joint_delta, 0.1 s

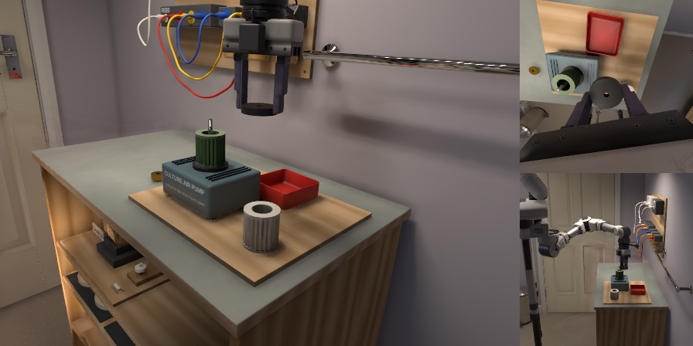R joints -43 105 87 109 75 88 -71, 694 -102 204, 0 0 -100, 8 -100 0, 53. Torso joints 652. Camera 211 -383 294, 82 46 -35, 51 -86 4

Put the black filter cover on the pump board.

R575492526484515480447490
